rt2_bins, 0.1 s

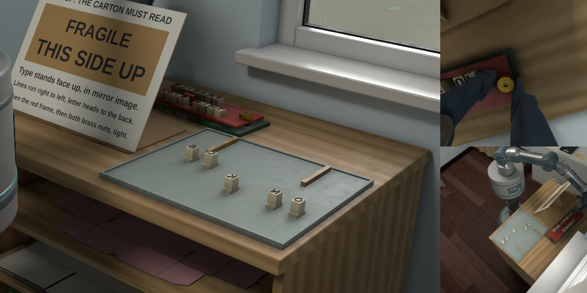R 651 390 38, 1 0 -100, 34 94 1, 35. Base. Camera -241 -1151 576, 56 74 -37, 81 -58 6

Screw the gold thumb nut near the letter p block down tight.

0 126 128 129 128 128 160 156 128 128 128
